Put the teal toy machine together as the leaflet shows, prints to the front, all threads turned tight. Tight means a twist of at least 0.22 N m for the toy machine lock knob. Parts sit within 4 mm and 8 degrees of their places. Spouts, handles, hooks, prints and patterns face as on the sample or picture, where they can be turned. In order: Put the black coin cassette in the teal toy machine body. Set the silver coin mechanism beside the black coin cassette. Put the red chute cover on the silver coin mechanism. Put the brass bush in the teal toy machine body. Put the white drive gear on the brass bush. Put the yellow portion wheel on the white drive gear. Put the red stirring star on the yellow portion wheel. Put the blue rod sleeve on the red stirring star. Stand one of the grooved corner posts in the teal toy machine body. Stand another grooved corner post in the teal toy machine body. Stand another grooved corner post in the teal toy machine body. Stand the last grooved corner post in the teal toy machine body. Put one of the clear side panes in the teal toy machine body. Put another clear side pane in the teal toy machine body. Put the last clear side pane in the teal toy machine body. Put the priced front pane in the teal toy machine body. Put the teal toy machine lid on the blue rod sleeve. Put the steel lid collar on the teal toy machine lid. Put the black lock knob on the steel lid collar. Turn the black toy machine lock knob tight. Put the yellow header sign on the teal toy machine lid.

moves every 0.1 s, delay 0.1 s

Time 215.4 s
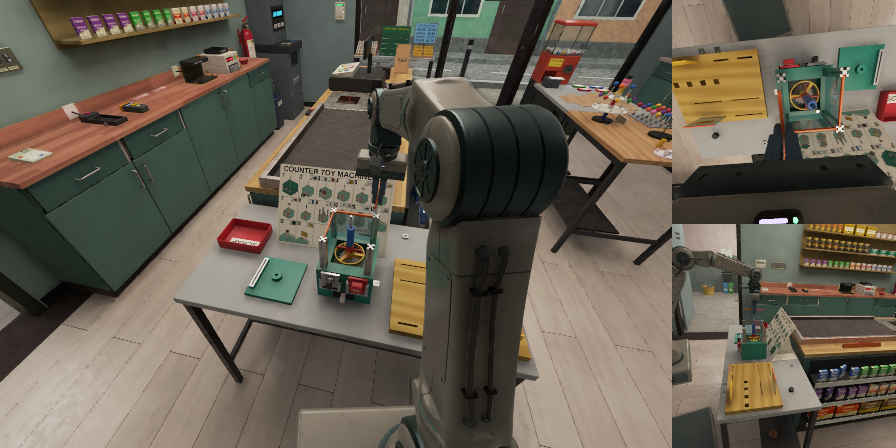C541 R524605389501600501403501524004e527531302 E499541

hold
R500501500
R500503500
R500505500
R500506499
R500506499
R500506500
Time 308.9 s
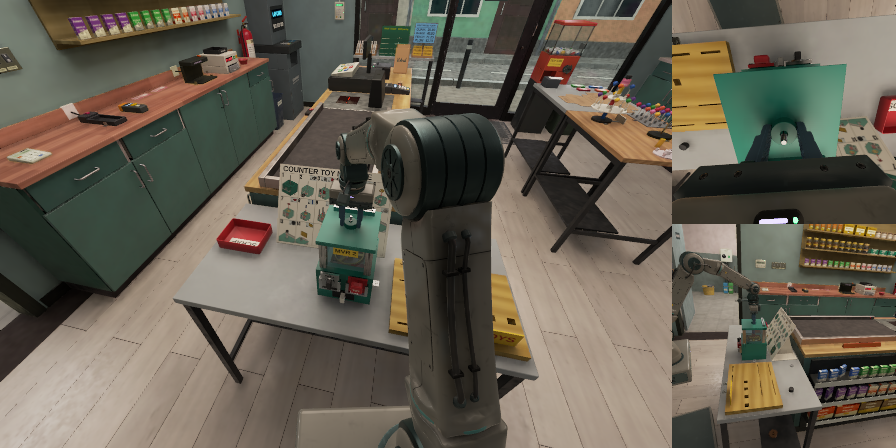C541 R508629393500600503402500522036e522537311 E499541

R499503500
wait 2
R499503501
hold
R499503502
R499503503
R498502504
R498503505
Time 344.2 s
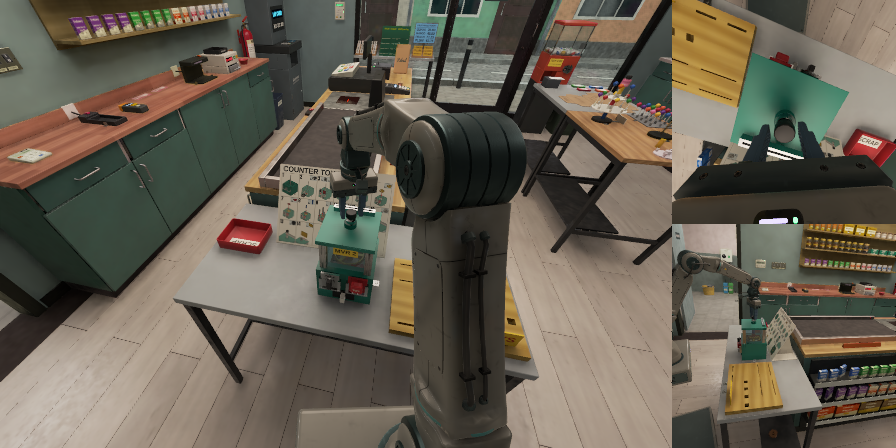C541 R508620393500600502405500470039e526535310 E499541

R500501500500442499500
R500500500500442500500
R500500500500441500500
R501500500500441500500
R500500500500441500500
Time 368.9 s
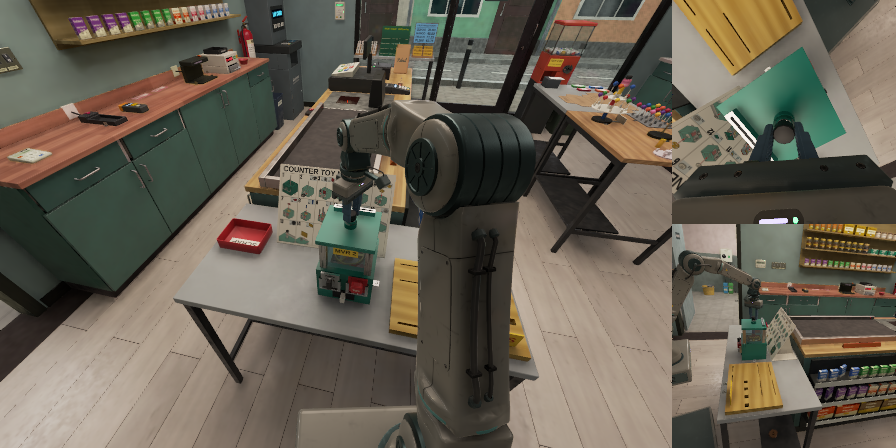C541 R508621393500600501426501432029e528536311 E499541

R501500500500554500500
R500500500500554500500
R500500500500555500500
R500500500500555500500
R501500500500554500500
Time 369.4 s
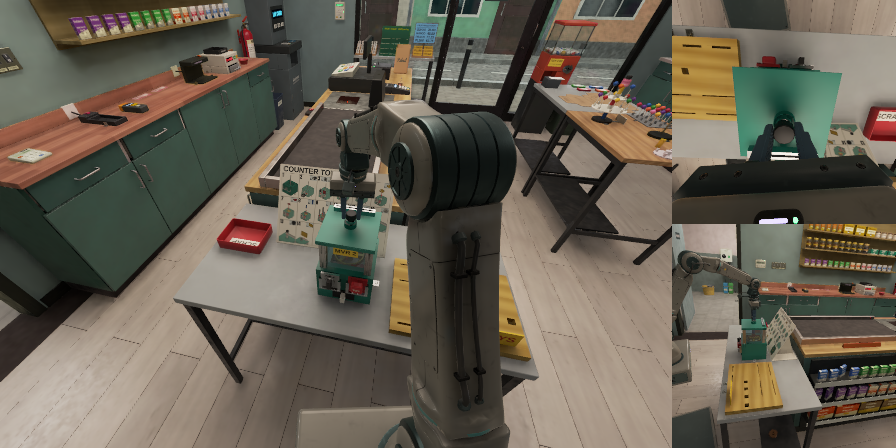C541 R508621393500600502402500520029e523536310 E499541

R501500500500554500500
R501500500500554500500
R501500500500554500500
R501500500500554500500
R501500500500554500500
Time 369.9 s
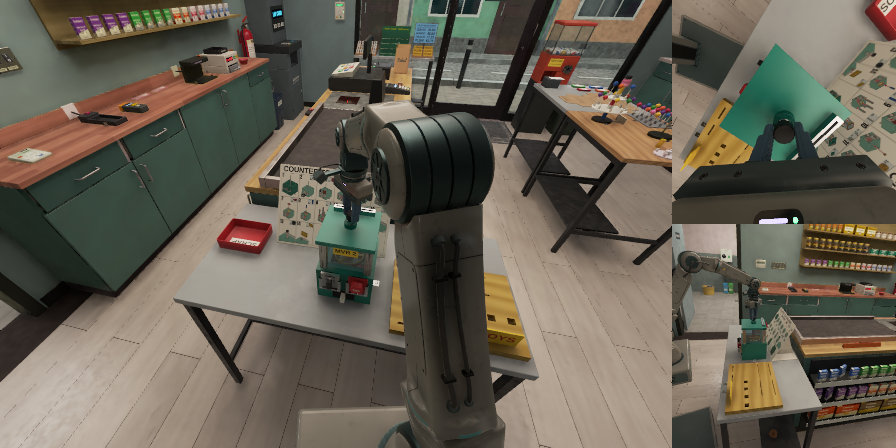C541 R508621393501600501459499591029e519536309 E499541

R501500500500553500500
R501500500500546500500
R501500500500537500500
R501500500500521500500
R501500500500508500500
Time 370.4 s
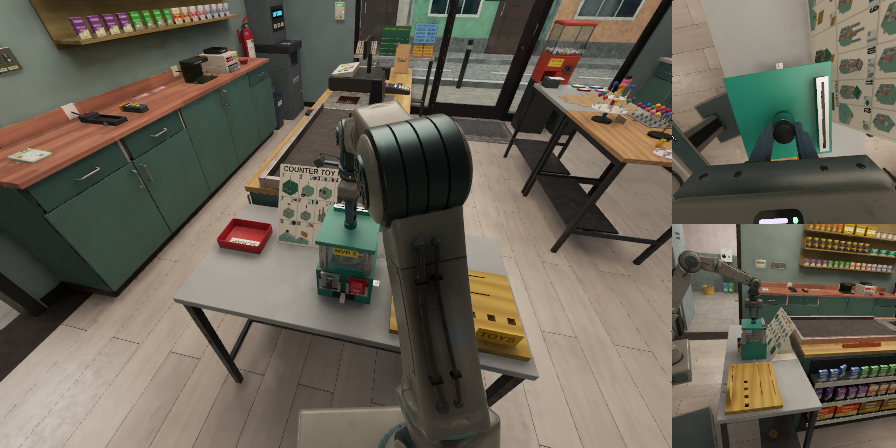C541 R508621393501600500535499594029e514537309 E499541

hold
hold
R501500500500506500500
R501500500500513500500
R501500500500520500500
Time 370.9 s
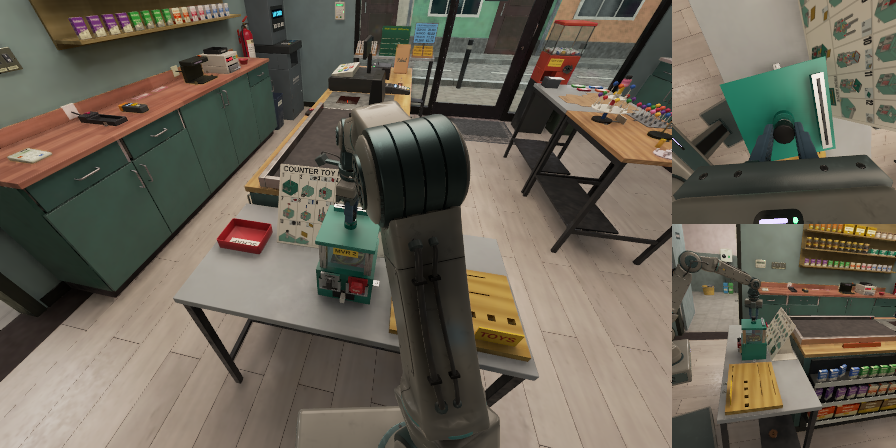C541 R508621393501600500542499591029e514537309 E499541

R501500500500523500500
R501500500500517500500
hold
hold
hold
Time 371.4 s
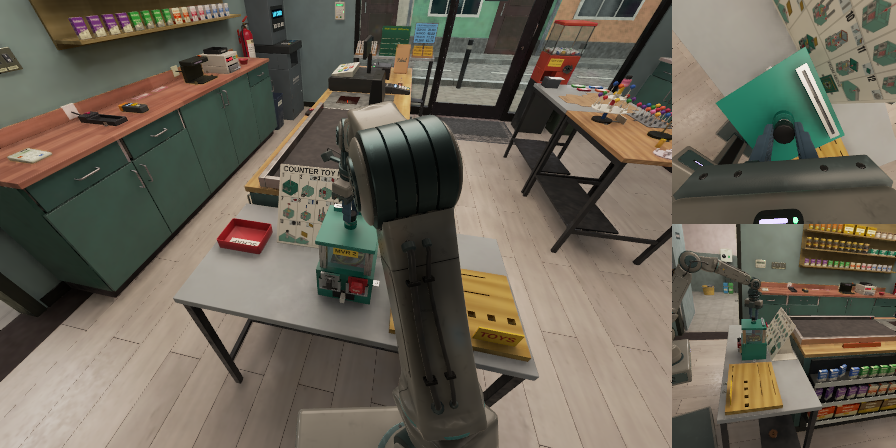C541 R508621393501600500563499578029e512537309 E499541

R501500500500504500500
R501500500500507500500
R501500500500511500500
R501500500500513500500
hold
R500500500500504499500
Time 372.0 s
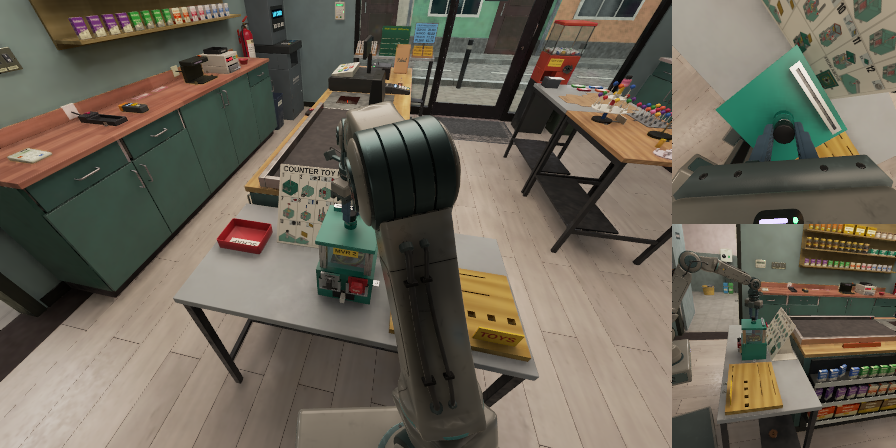C541 R508621393501600500572499569029e512537309 E499541

hold
hold
R500500500500505500500
R500500500500509500500
R500500500500513500500
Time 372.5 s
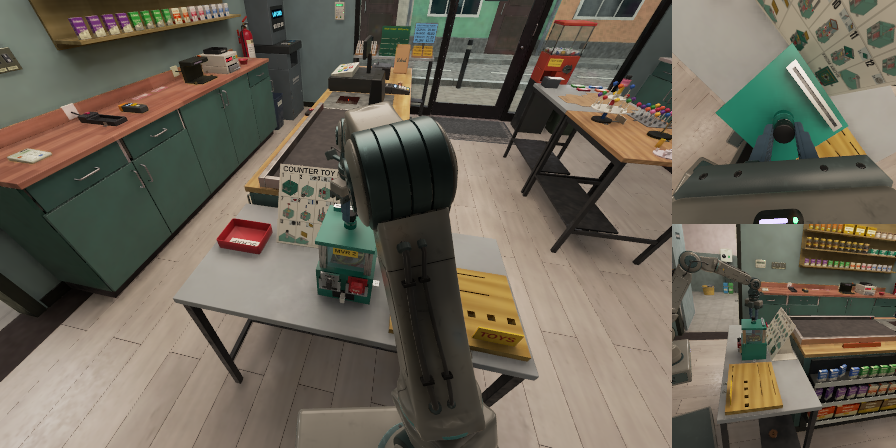C541 R508621393501600500575499566029e511537309 E499541

R500500500500514500500
R500500500500510500500
hold
hold
R501500500500505500500
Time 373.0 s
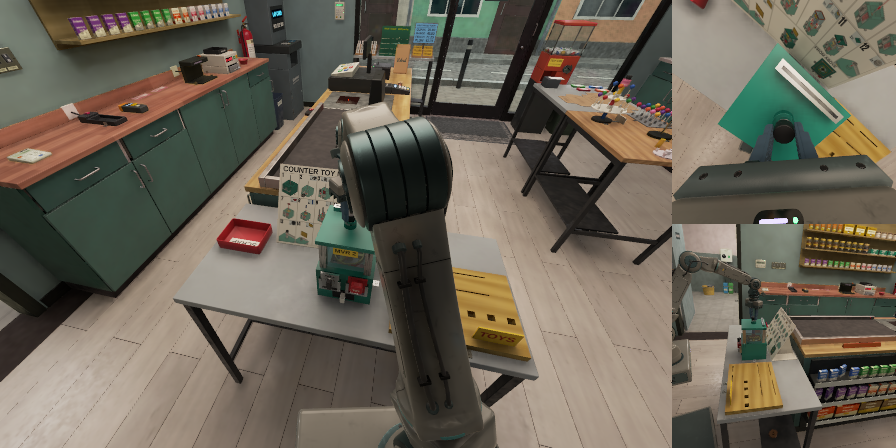C541 R508621393501600500585499553029e510538309 E499541

R500500500500509500500
R500500500500514500500
R500500500500515500500
R500500500500511500500
hold
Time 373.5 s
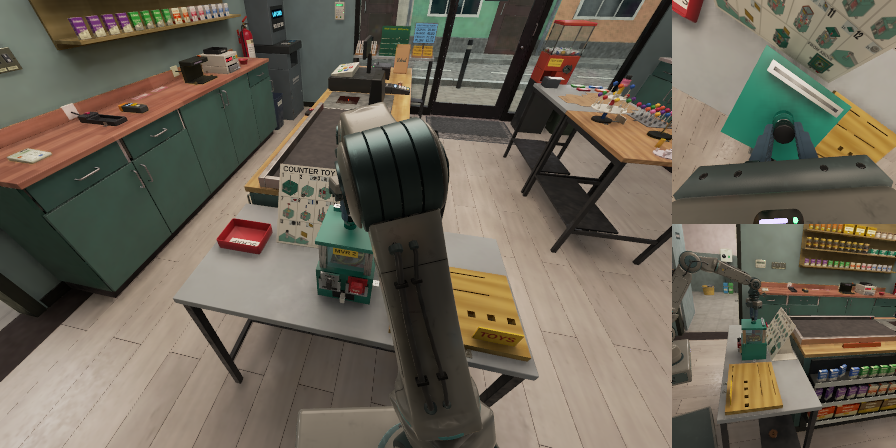C541 R508621393501600499592499539028e509538309 E499541

hold
R500500500500504500500
R500500500500508500500
R500500500500512500500
R500500500500513500500
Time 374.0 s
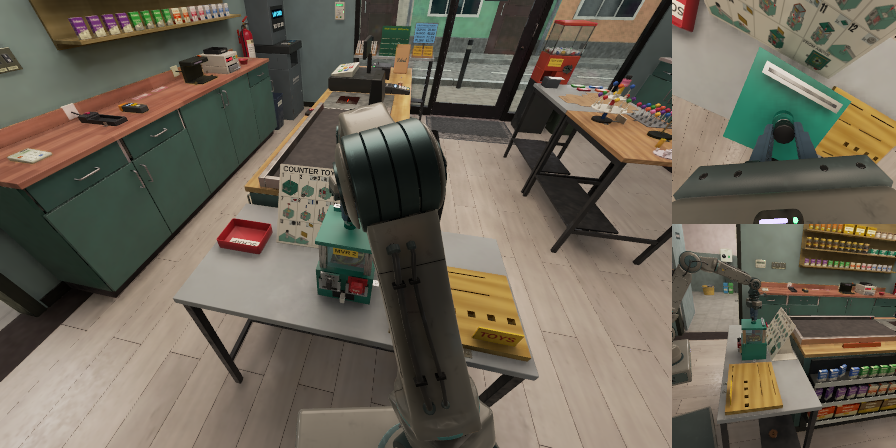C541 R508621393501600499595500532028e509538309 E499541

R500500500500510500500
hold
hold
R500500500500501500512
hold
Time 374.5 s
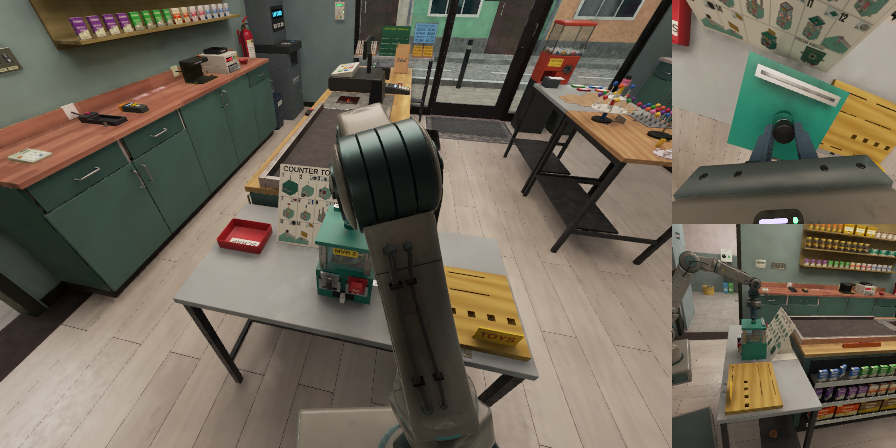C541 R508621393501600499598500520028e508538309 E499541

hold
hold
hold
hold
R501493500
R502486499
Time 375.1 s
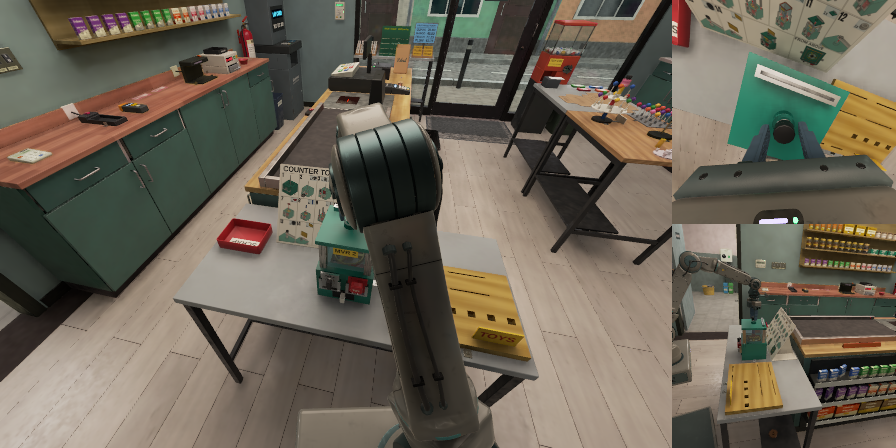C541 R508621393501600499598500520040e508538309 E499541

R509480495501497500500
R518481488500494500484
R532491479500490500500
R543504473500486500500
R548516470500484500500
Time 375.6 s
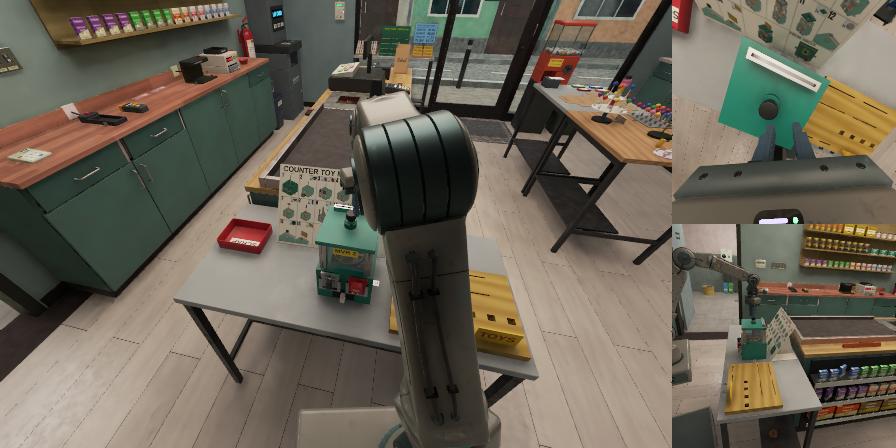C541 R517615387501600500596499529024e513534303 E499541

R548521471500484500500
R547523472500484500500
R547523473500484500500
R547524473500484500500
R547525473500485500500
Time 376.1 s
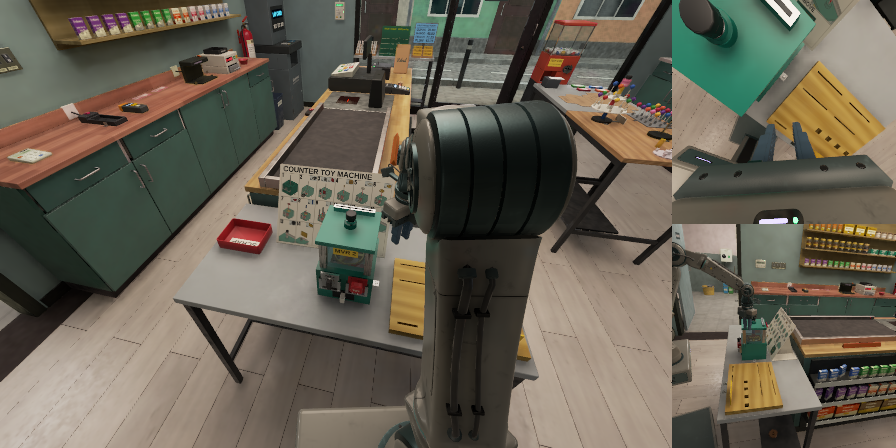C541 R541625372500600500583499555024e523529295 E499541

R547525473500485500500
R547524473500484500500
R547524473500484499500
R547524473500484499500
R547525472500484500500
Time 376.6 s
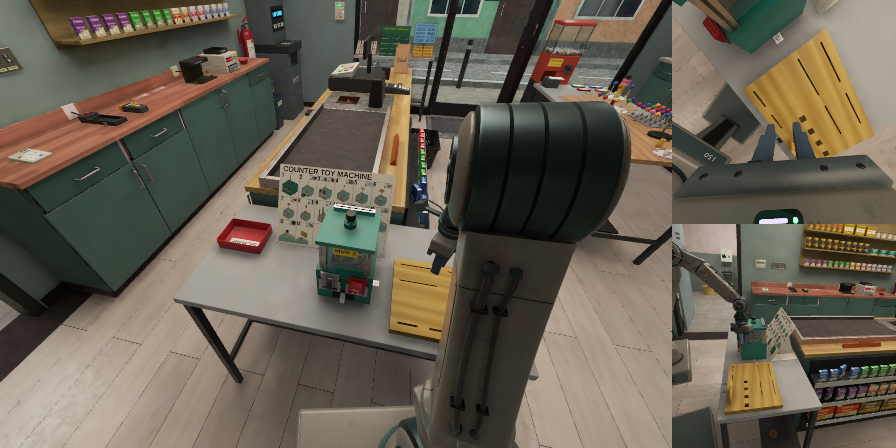C541 R565638358501600501565499576024e531528294 E499541

R547525472500484500500
R547525473500484500500
R546524473500484499500
R546525473500484499500
R545526474500485500500
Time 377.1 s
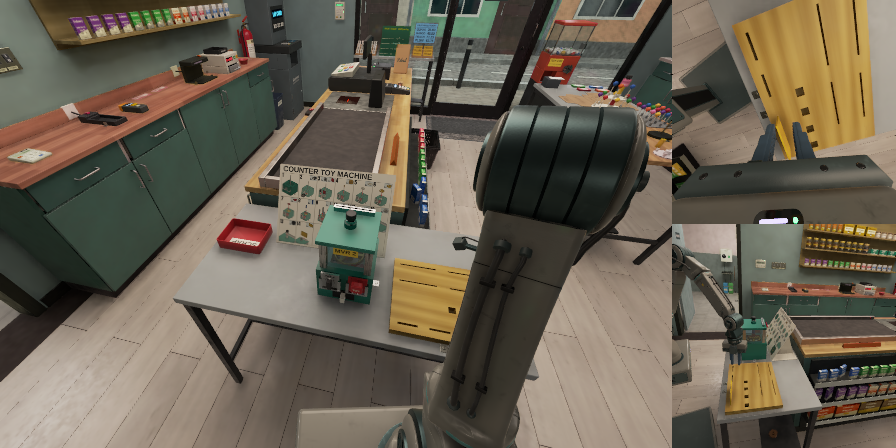C541 R588651344501600501542499591024e540531299 E499541

R539525478499487500500
R530523483500489500500
R520520489500493499500
R513516492500496500500
R506511497500498500500
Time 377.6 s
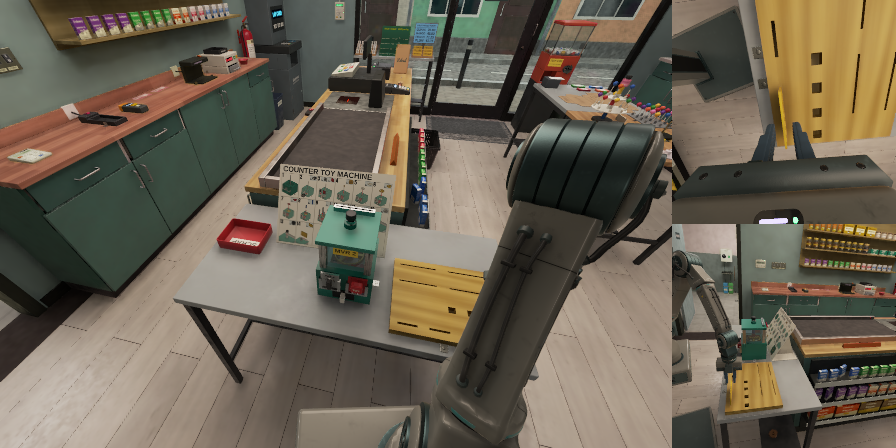C541 R604663334501600500525500597024e554536306 E499541

R502506499
hold
R499501500
hold
hold
hold
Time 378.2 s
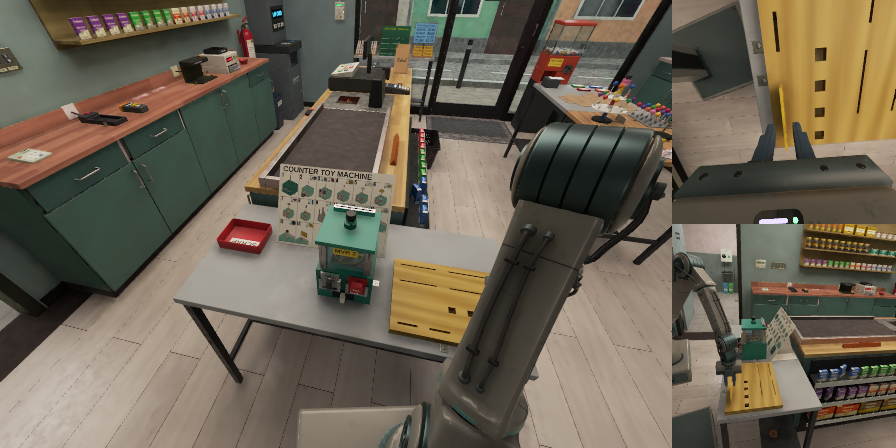C541 R605665334501600500523499597024e556537308 E499541

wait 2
R500506500
R500513500
R500520500
R500522500
R500519500
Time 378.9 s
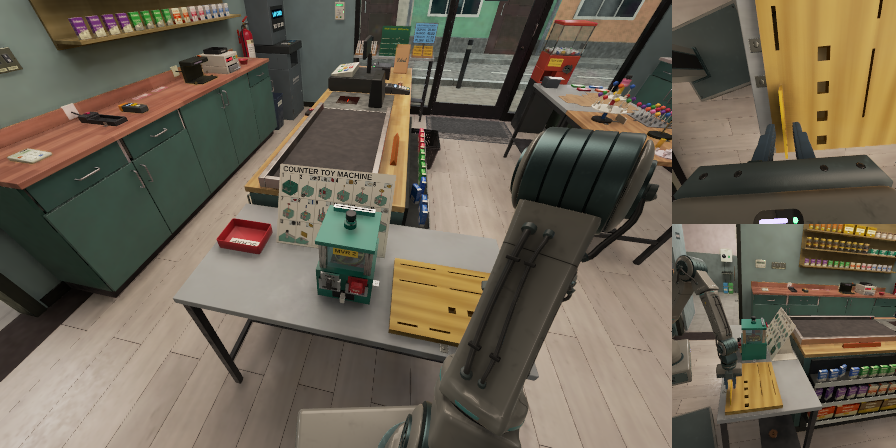C541 R605671334501600500523500597024e558540310 E499541

R500514500
R500508500
R500505500
hold
hold
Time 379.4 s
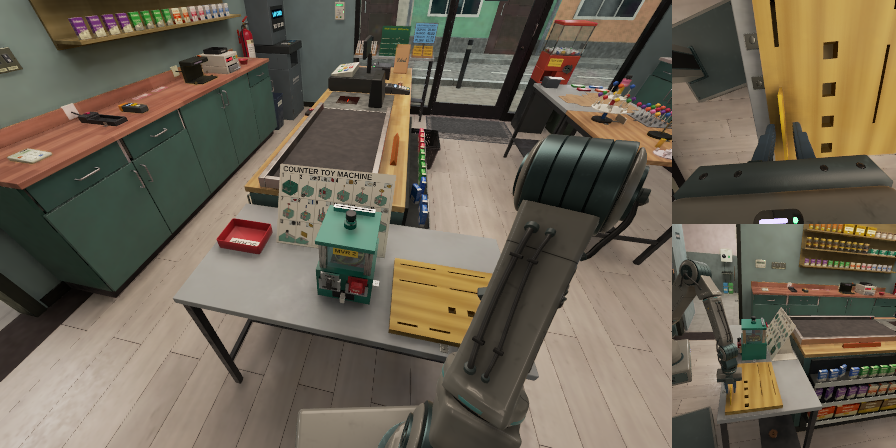C541 R605676334501600500523500597024e562543313 E499541

hold
R500500500500500500476
hold
hold
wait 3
R500493500
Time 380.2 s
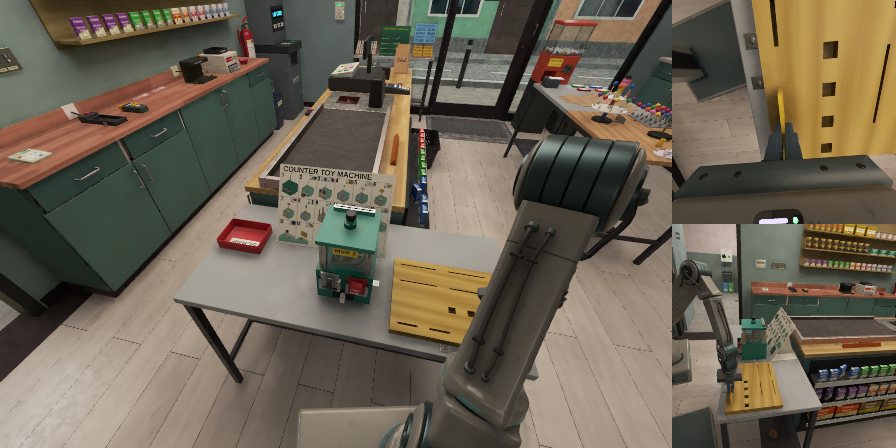C541 R605676334501600500523500597003e562543313 E499541

R499485501
R495475504
R489469509
R480465516
R472465522
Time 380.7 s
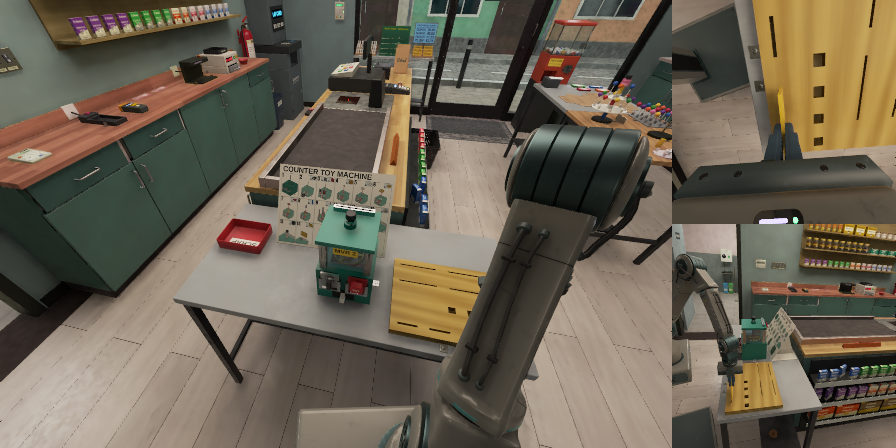C541 R602666336501600500524499597003e556539310 E499541

R467466527
R466467528
R466468528
R466468529
R466468529
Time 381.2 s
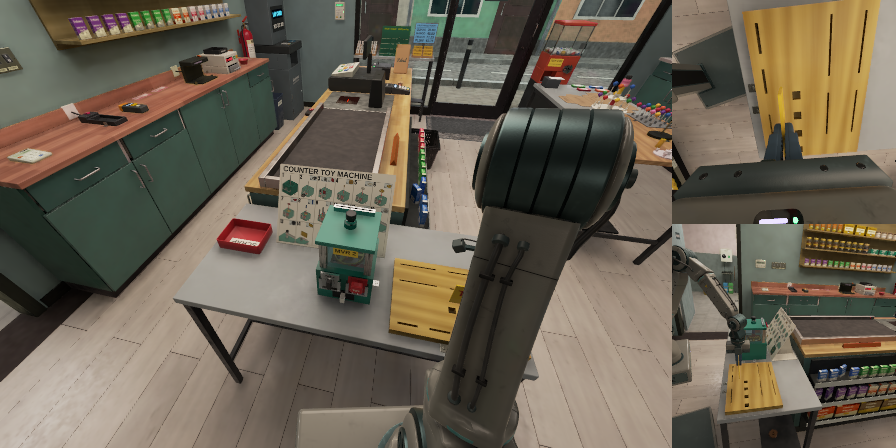C541 R586649350501600500524499597003e542532302 E499541

R466468528
R466469528
R465469528
R465469529
R466468529
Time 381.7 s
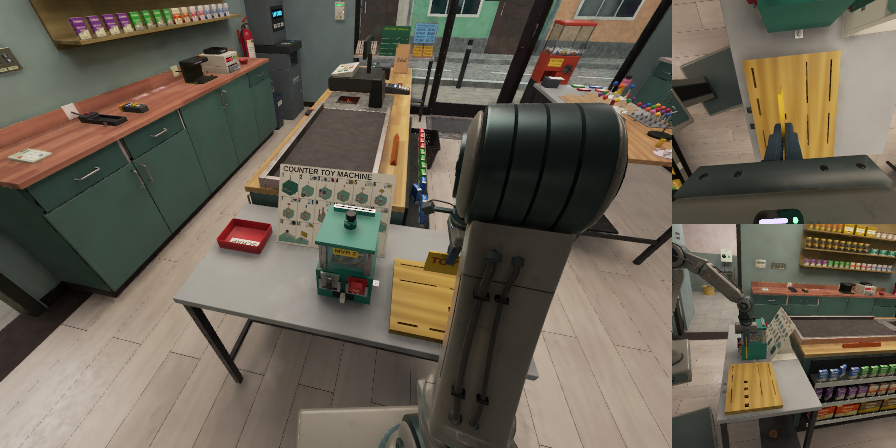C541 R568633365501600500524500597003e534529297 E499541

R466469529
R465469529
R465470528500501500500
R465470528
R463473529
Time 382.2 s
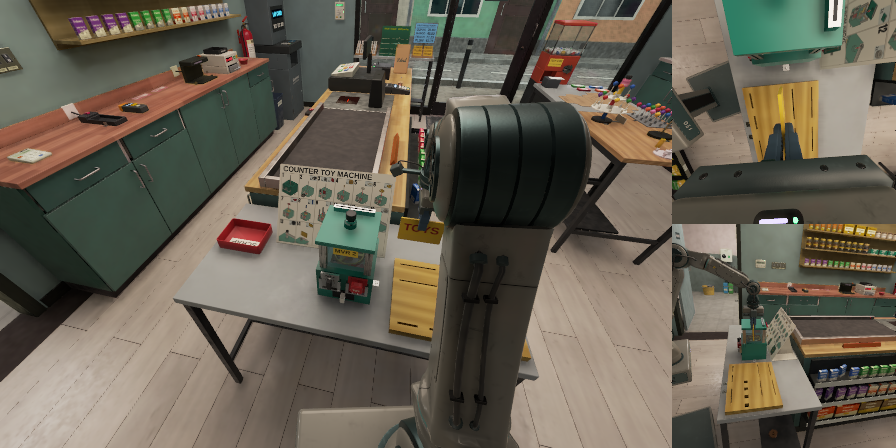C541 R551617379501600500525499597003e529530299 E499541

R461477530
R458483530
R457487530
R456490531
R456492530
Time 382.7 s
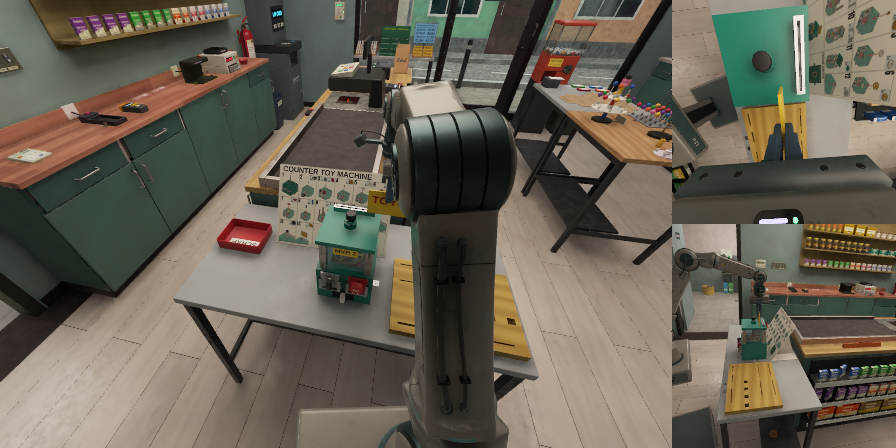C541 R531607395501600500525500597003e522534307 E499541

R460496527
R466500523
R476504517
R483507512
R491506506
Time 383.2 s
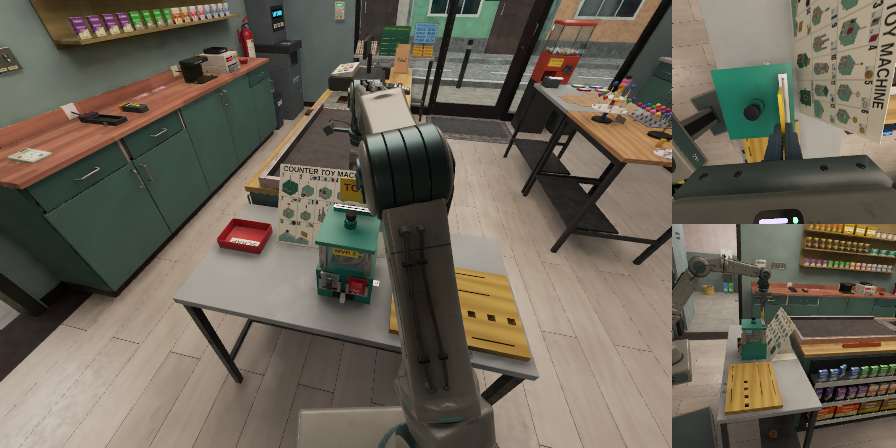C541 R514606407501600500525499597003e515542318 E499541

R496504502
R500502500
hold
hold
hold
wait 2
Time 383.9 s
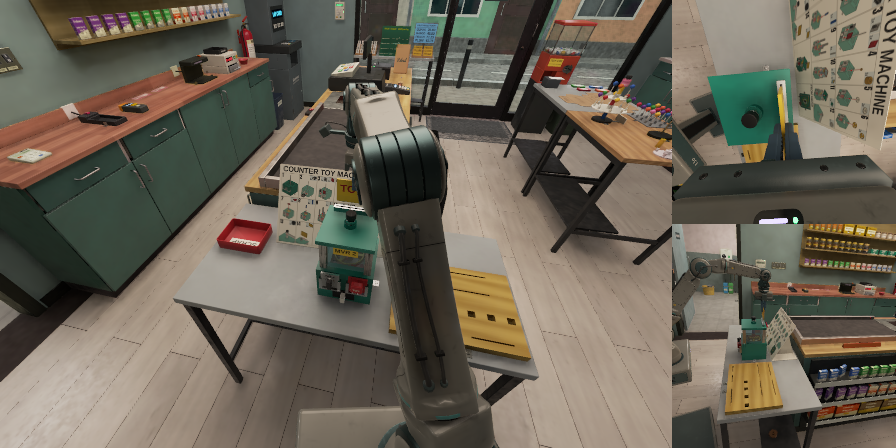C541 R512608408501600501525499597003e514544320 E499541

hold
R500502500
R500504500
R500506500
R500506500
R500506499
R499506499
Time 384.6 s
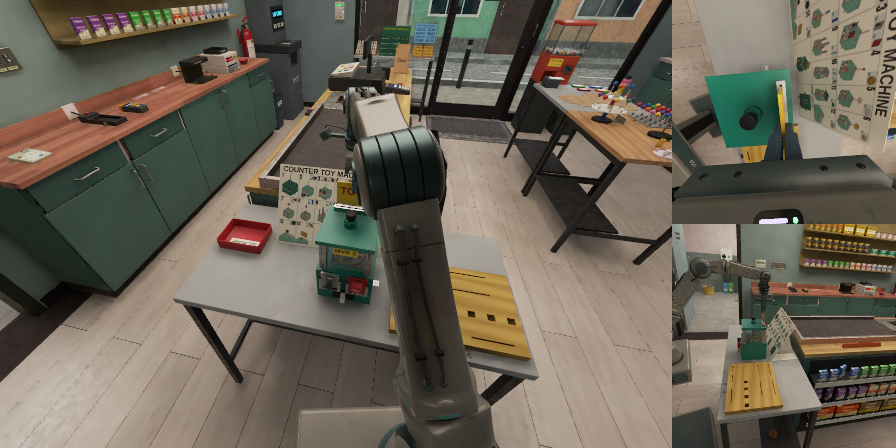C541 R512610408501600501525499597003e514544320 E499541

R499506500
R500506500
R501506500
R501504500
R500502500
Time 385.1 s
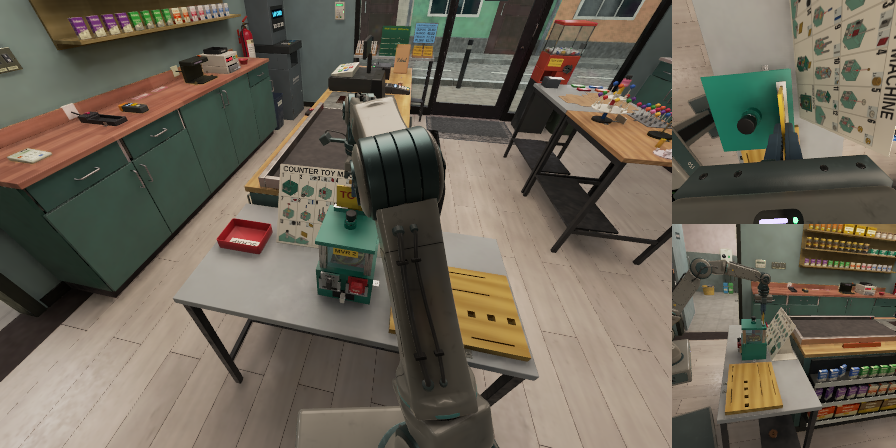C541 R512613408501600501525499597003e514544320 E499541

hold
hold
R500503500
R500506500
R500509500
R501509500
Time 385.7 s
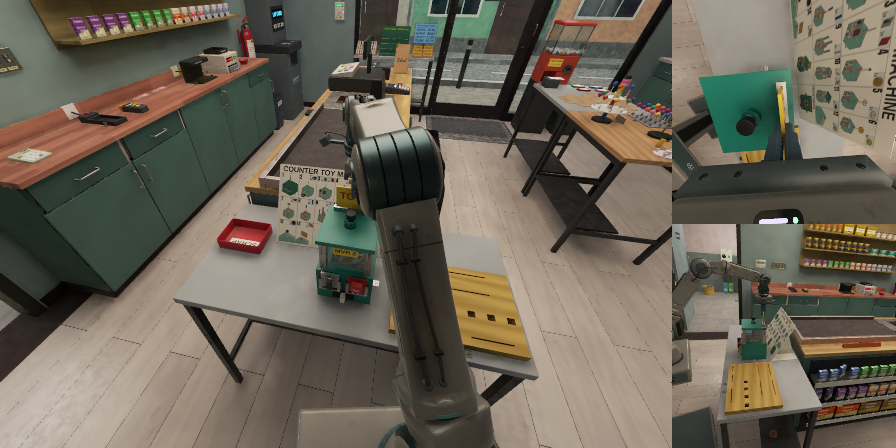C541 R512614408501600501525499597003e514544320 E499541

R501508500
R500506500
R500505500
hold
hold
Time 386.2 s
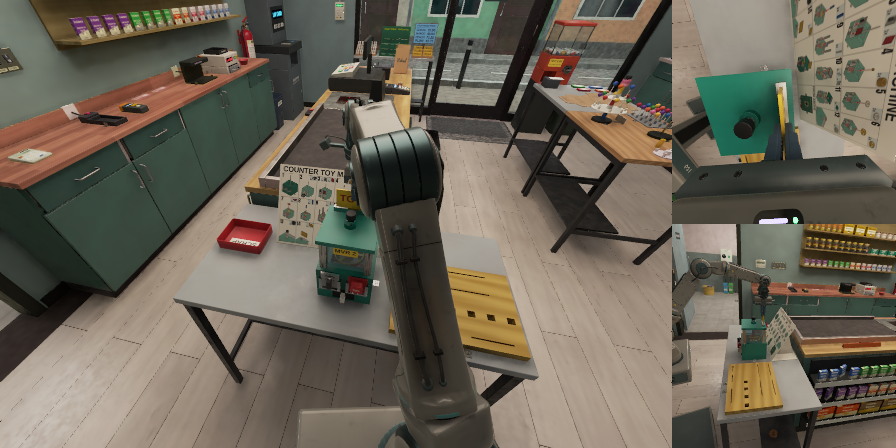C541 R512616408501600501525499597003e513544321 E499541

R500502500
R500499500
R500498500
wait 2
R501498500500500500517
hold
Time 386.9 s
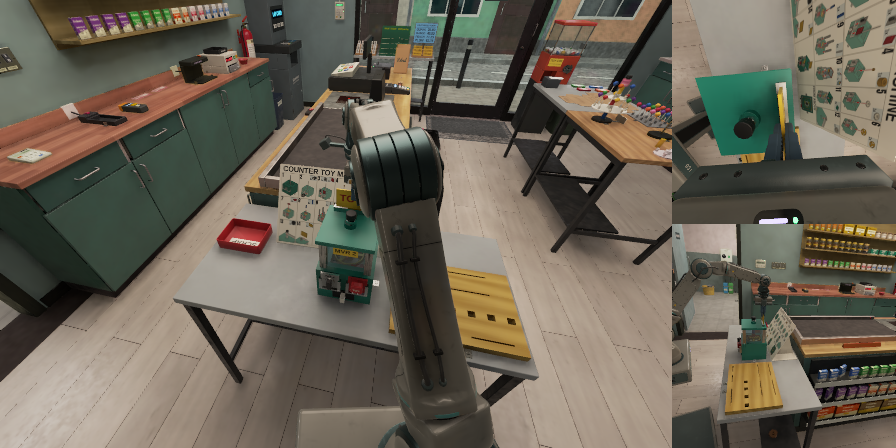C541 R512616408501600501525499597003e513544321 E499541

hold
R500500500
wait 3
R500494500
R500487500
R500478499
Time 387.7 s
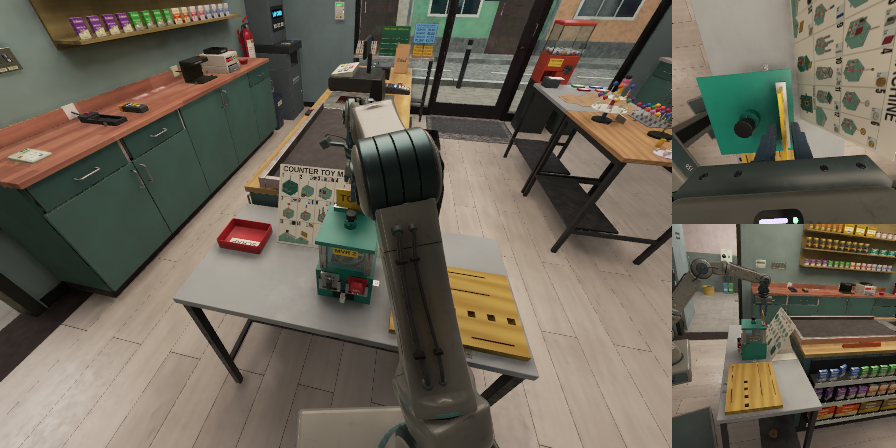C541 R512615408501600500525500597020e513544321 E499541

R500473497
R499472493
R498474488
R496476483
R495479480
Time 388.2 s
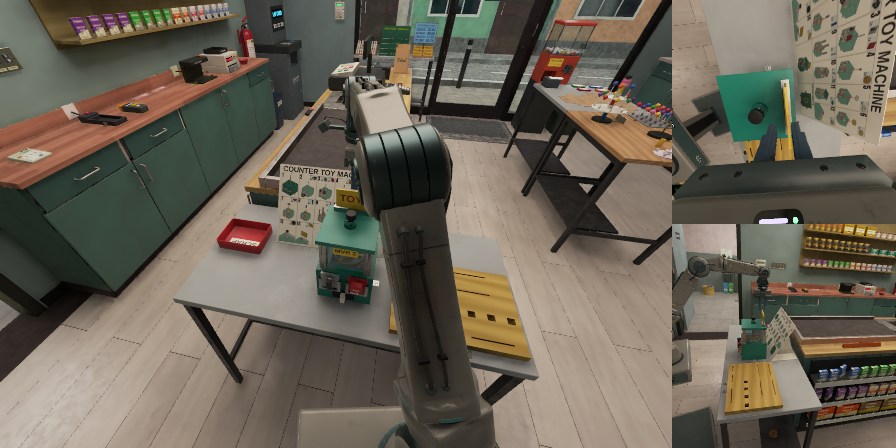C541 R511603405501600501525499597020e514542317 E499541

R496483482
R497487486
R499493491
R499496495
hold
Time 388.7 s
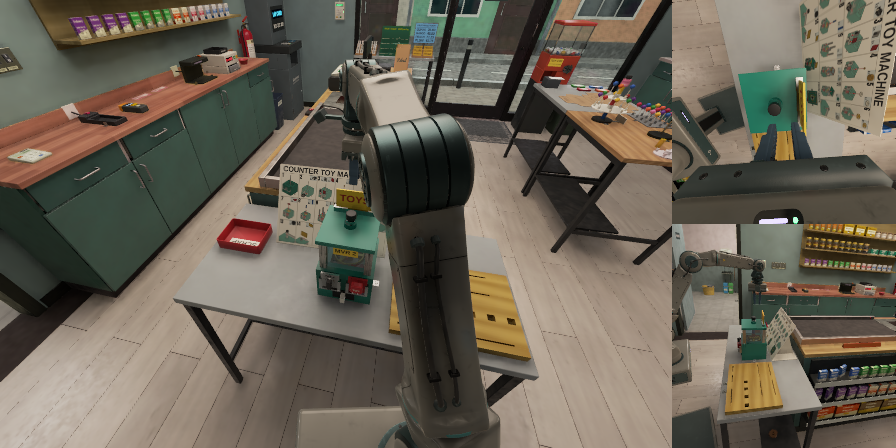C541 R510595398500600501525499597020e515537309 E499541

R499499499
hold
hold
hold
hold
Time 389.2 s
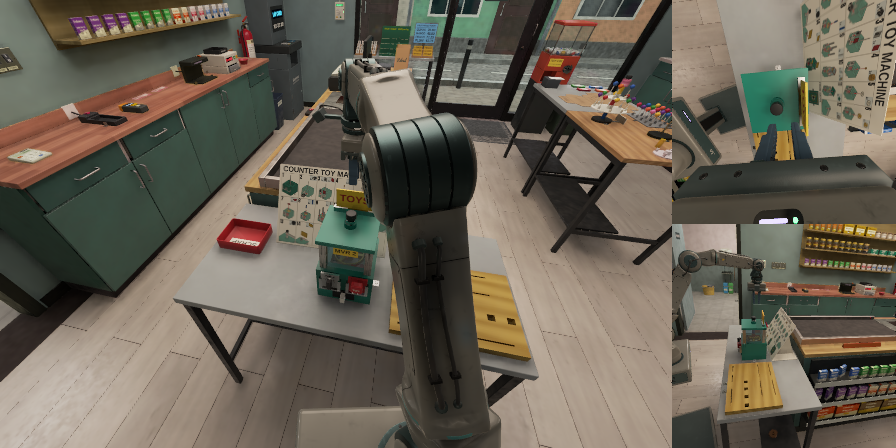C541 R509594397501600501525499597020e515536309 E499541

hold
hold
hold
hold
hold
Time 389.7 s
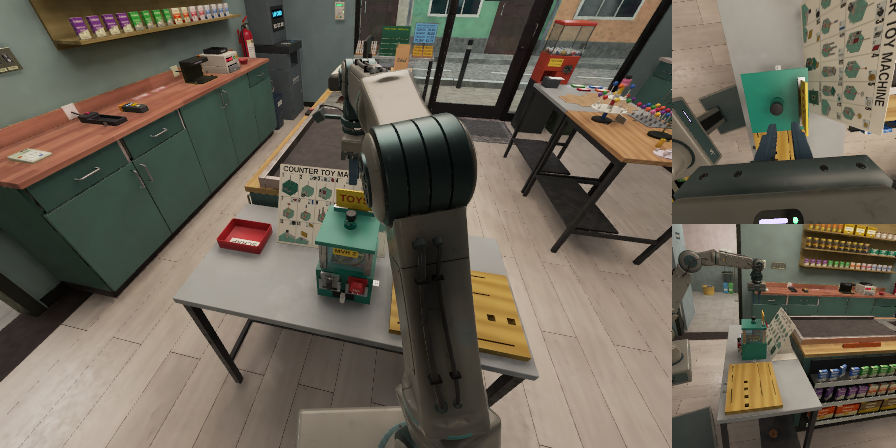C541 R509594397500600500525499597020e515536309 E499541

hold
hold
hold
hold
hold
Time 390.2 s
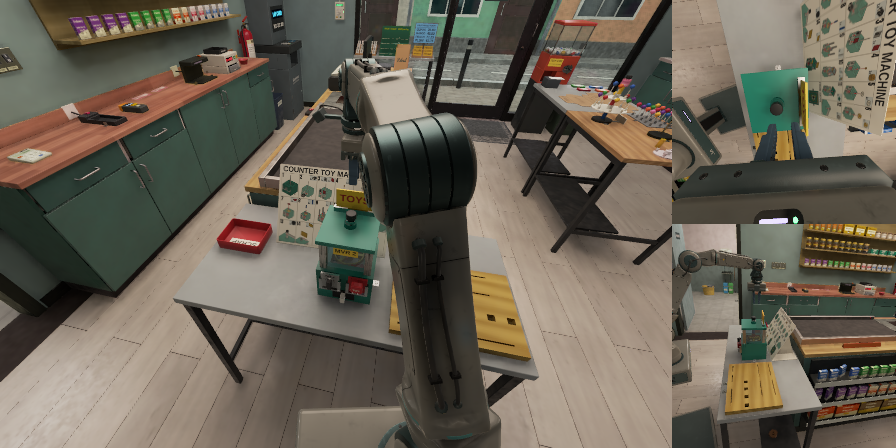C541 R509594397500600500525499597020e515536309 E499541

done
